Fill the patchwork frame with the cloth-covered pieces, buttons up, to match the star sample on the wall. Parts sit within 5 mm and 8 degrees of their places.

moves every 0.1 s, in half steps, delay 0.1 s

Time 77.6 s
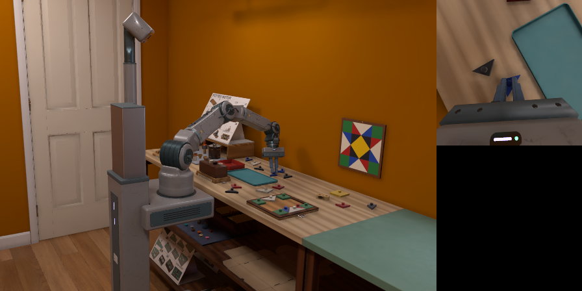C513 R582652769506592461401500485011e512571740

hold
R500488500e493498504
R499476498
R498462486500498500500
R498456465
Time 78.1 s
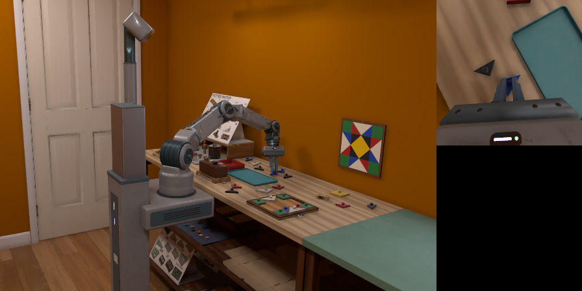C513 R582648769506592462401500485011e510568740

R495454437500496500500
R494460412500494500500
R491466396500492500500
R491472390498492501500
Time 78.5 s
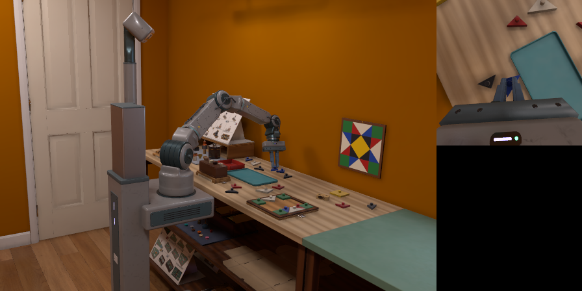C513 R581640754507592462402500481011e505552733

R491478388498492501500
R492484385498492501500
R492488385500492500500e482446453
R492490385500492500500e484452453
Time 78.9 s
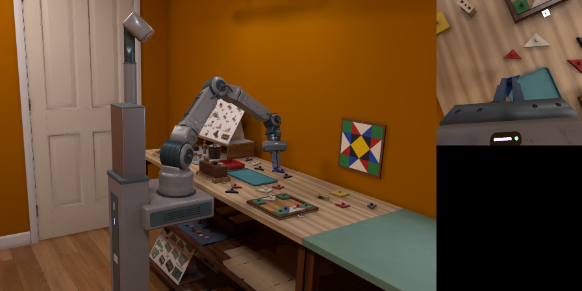C513 R579636730510592462403500475011e501538723

R490492386500494500500e487456452
R490494386500494500500
R492498385498492501500
R492502385498492501500
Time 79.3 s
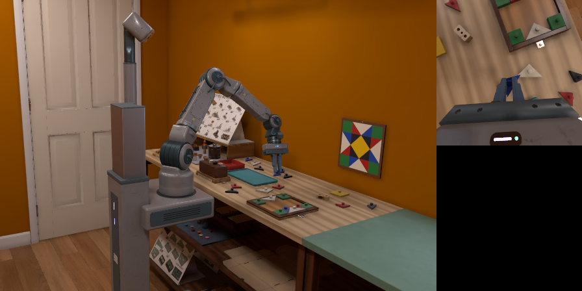C513 R577634709511592463404500471011e499531714

R492506385500492500500
R491508388500492500500
R492516392500492500500
R492524404500494500500
